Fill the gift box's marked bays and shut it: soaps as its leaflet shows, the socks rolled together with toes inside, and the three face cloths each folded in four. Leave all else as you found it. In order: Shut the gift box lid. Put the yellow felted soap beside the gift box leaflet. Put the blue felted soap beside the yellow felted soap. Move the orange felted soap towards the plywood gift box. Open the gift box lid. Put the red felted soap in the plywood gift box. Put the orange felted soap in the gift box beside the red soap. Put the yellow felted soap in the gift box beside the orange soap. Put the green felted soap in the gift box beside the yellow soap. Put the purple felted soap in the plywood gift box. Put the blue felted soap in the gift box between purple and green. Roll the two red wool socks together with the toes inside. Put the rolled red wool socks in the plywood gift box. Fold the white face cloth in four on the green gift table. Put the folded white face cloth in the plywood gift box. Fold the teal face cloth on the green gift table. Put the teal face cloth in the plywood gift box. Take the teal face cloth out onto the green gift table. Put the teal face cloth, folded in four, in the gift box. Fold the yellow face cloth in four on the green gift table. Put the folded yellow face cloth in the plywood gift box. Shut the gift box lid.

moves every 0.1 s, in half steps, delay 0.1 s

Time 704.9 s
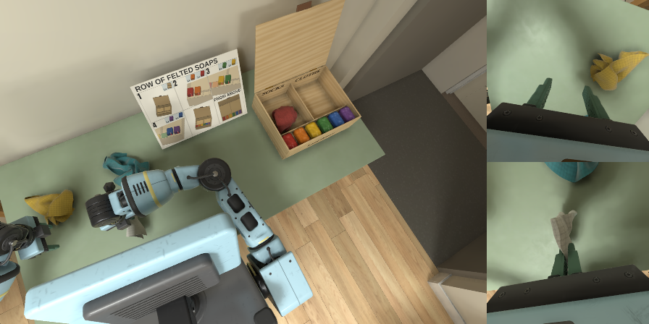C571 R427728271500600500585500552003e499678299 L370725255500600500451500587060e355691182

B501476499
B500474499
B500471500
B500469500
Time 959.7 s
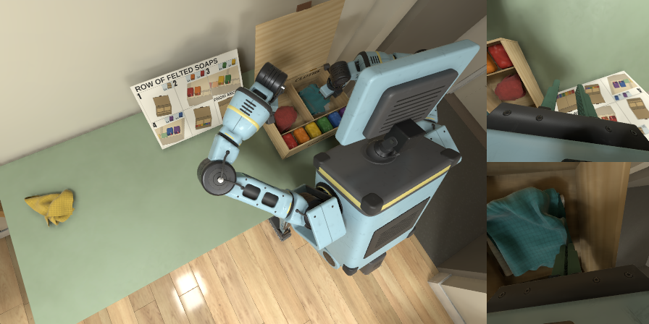C571 R629748418519598511581478554002e695685418 L529698355486598489401487502032e501666296

R501500502500500500500
R500500500
hold
hold
R497504499
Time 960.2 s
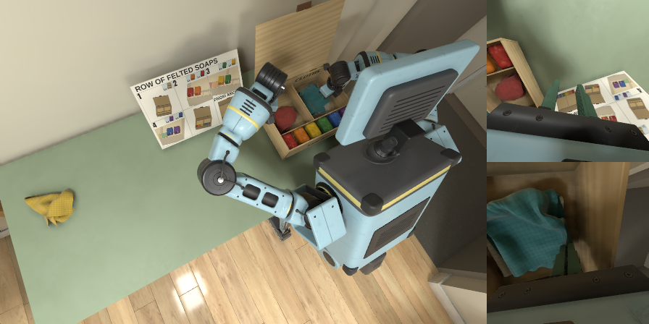C571 R629748418519597512581478555002e695685418 L529698355486598489401487502032e501666296

R495510498499502503500
R494512496
R494510496499502503500
hold
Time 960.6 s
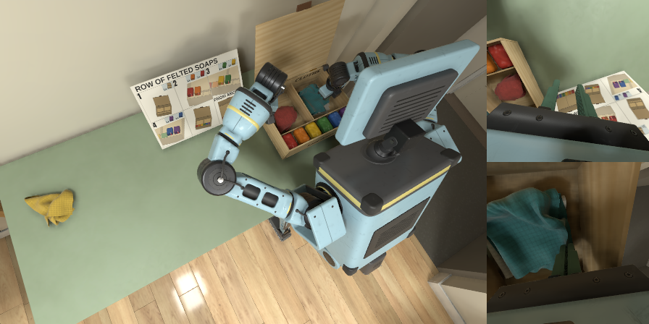C571 R629750418518598511581479554002e695686418 L529698355486598489401487502032e501666296

hold
hold
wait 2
R500500500500500500520
hold
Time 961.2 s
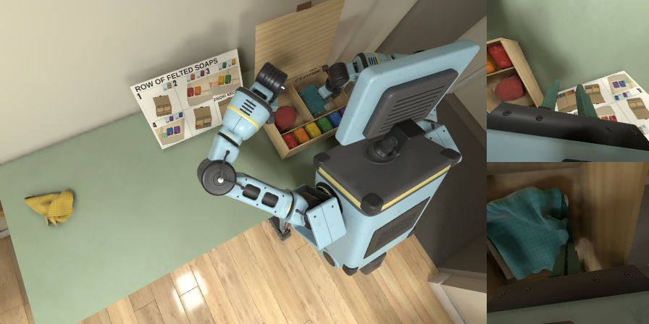C571 R628750418518598510582480554002e694686418 L529698355486598489401487502032e501666296

hold
hold
R500496500
R500488500500502500500
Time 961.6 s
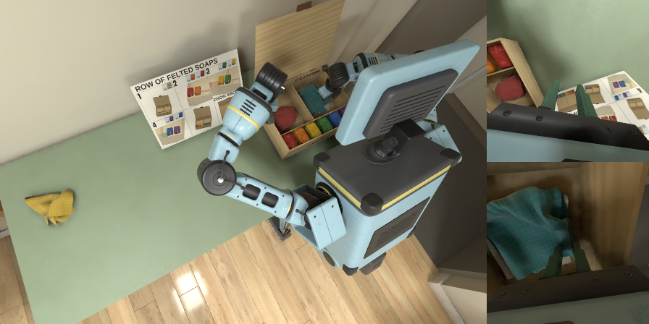C571 R628750418518598510582480554022e694686418 L529698355486598489401487502032e501666296

R500480500499504503500e502486499
R497474499499506503500e503480497
R497476493497510503500
R497484484498514505500
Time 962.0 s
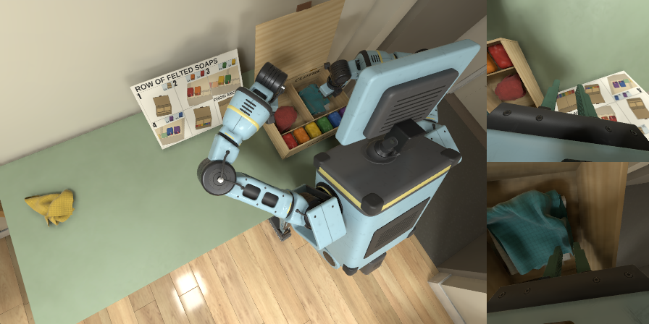C571 R628746417517598510584481551022e695684418 L529698355486598489401487502032e501666296

R497490477497514508500
R497494471496514506500
R498496468498514505500
R497498467498512505500
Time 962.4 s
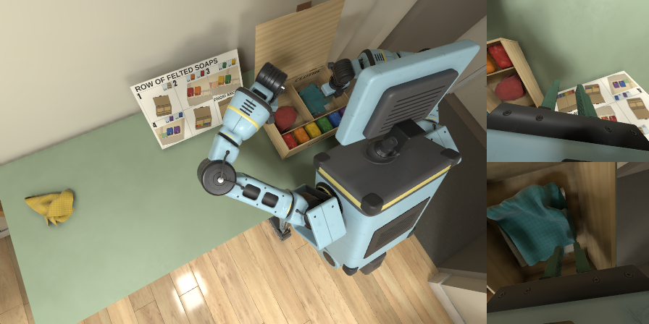C571 R627744414513599506589486544022e696683418 L529698355486598489401487502032e501666296

R499500472497508503500
R500500478499506503500
R499500487
hold
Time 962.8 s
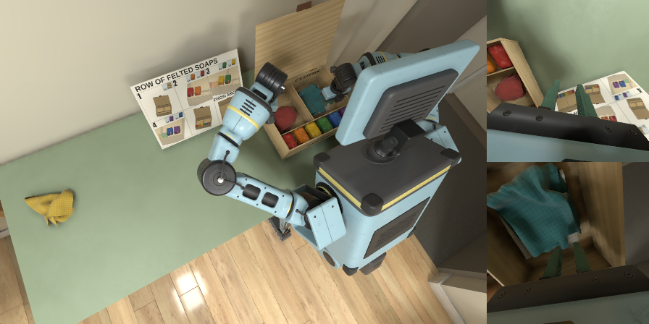C571 R627743407510599504593489536022e697683418 L529698355486598489401487502032e501666296

hold
hold
R500506500498498501503
R501514497499496503500
R501520497499496503500
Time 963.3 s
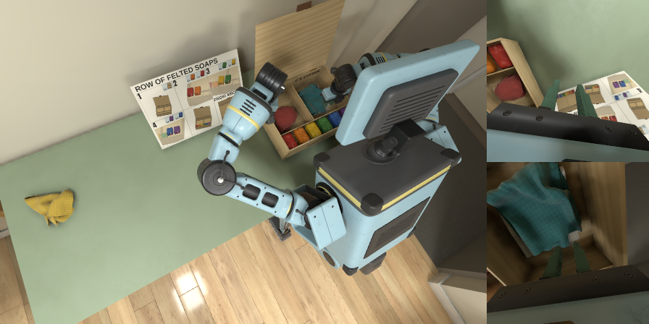C571 R626744406510599504593490536022e697683418 L529698355486598489401487502032e501666296

R499524498497494503500
R498526496497492503500
R498526496500494504500
R499526498500494504500
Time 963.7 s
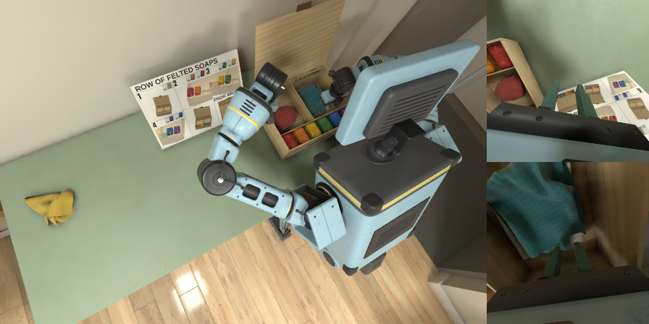C571 R626749405507600502591493541025e698687418 L529698355486598489401487502032e501666296

R502526499
R500520500498498501500
R500514500
hold
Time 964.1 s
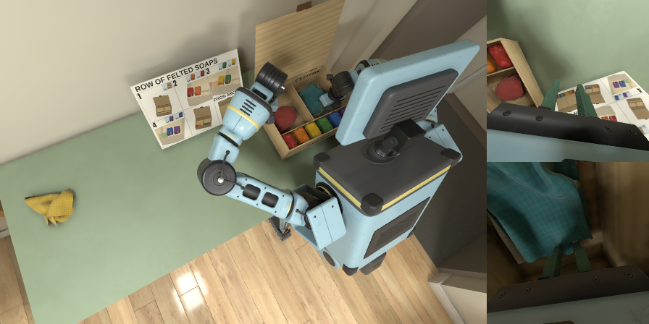C571 R626754405505600502590495544025e699690418 L529698355486598489401487502032e501666296

hold
hold
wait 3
R500506500500500500497
hold
